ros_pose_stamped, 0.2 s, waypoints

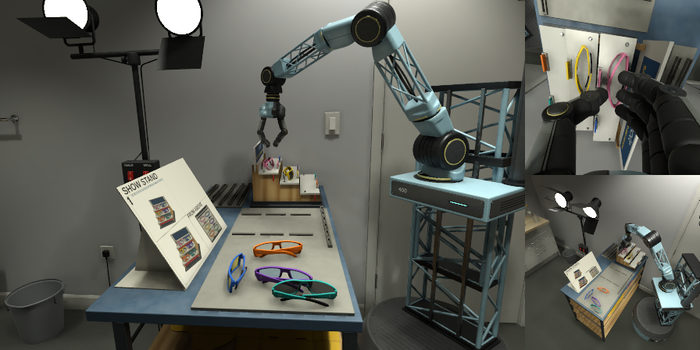R 446 -537 278, 5 -3 -100, 86 -51 6, 12, tips 0 -19 176, 30 16 178, 0 16 178, -30 16 178. Base. Camera 1189 709 452, -47 -85 -22, -87 49 -3
pose: {position: {x: 0.4455, y: -0.5370, z: 0.2776}, orientation: {x: 0.869, y: 0.493, z: 0.012, w: 0.027}}
gripper: {position: 0.0118}
thumb: {thumb_x: 0.0000, thumb_y: -0.0189, thumb_z: 0.1757}
index: {index_x: 0.0303, index_y: 0.0164, index_z: 0.1776}
middle: {middle_x: 0.0000, middle_y: 0.0162, middle_z: 0.1777}
ring: {ring_x: -0.0303, ring_y: 0.0159, ring_z: 0.1784}
base: {forward: 0.0000, left: 0.0000, turn_left: 0.000}

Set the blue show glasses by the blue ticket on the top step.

pose: {position: {x: 0.5504, y: -0.4125, z: 0.2676}, orientation: {x: 0.647, y: 0.762, z: 0.024, w: 0.018}}
gripper: {position: 0.0117}
thumb: {thumb_x: 0.0000, thumb_y: -0.0192, thumb_z: 0.1756}
index: {index_x: 0.0303, index_y: 0.0168, index_z: 0.1774}
middle: {middle_x: 0.0000, middle_y: 0.0156, middle_z: 0.1776}
base: {forward: 0.0001, left: 0.0000, turn_left: 0.000}
